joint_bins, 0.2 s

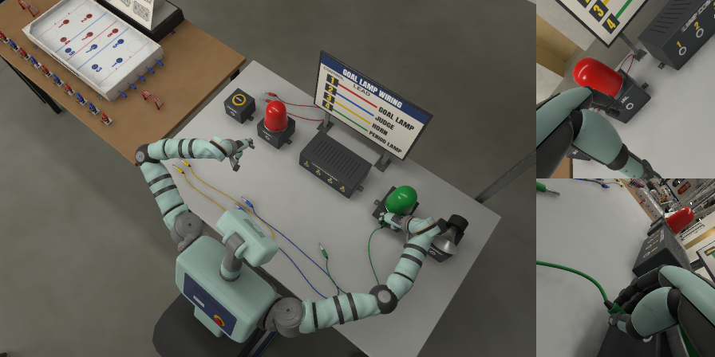R joints 100 69 -76 55 -71 99 67, 651 -301 50, 3 10 -99, 3 99 10, 8, tips 14 31 103, 19 51 105, 3 52 105. L joints 94 98 -38 127 122 -105 90, 492 270 179, 0 0 -100, -100 0 0, 81, tips 13 10 103, 18 -89 104, 3 -90 105. Torso joints 97. Base. Camera 33 -278 1526, 30 28 -91, 64 -77 -3

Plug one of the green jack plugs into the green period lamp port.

128 128 128 128 128 128 128 29 127 119 130 129 134 130 127 132 129 128 128 128 128 128 128 128 255 128 128 128 128 128 128 128 128 128 128 128 128 128
